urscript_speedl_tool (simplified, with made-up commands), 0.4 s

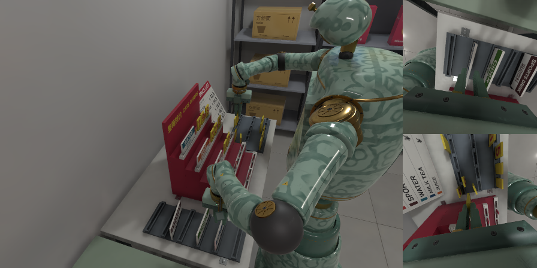R 157 627 1051, 0 100 0, 95 0 -31, 5. L 40 727 519, 0 100 0, -95 0 33, 16. Base. Camera 824, -2 58 82, 100 3 0

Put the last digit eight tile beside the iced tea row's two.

right: speedl(in_tool([-0.206, -0.021, -0.056, 0.00, 0.01, 0.04]), a=5)
right: rq_move(255)
left: speedl(in_tool([0.000, 0.000, 0.000, 0.00, 0.00, 0.00]), a=5)
left: rq_move(218)
set_base([0.000, 0.000, 0.000])
